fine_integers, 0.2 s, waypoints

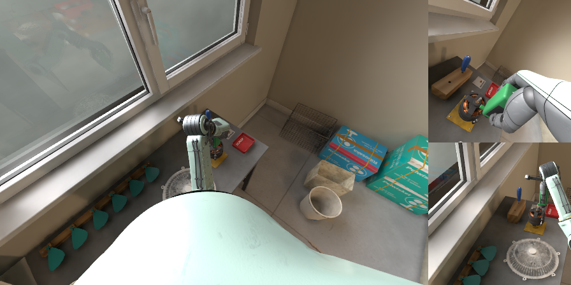R 569 -79 264, 0 0 -100, 66 -75 0, 35, tips 20 28 149, 32 83 150, 9 83 150, -13 51 67. Base. Head -8 56. Camera 100 -9 935, 56 -7 -83, -13 -99 0
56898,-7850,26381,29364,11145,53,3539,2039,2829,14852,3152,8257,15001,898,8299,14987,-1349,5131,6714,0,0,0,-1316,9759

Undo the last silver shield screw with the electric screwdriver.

56921,-7856,26056,29366,11151,49,2082,2369,6644,13544,2893,6208,14385,738,6357,14268,-1345,5091,6736,-1,0,-1,-1339,9767
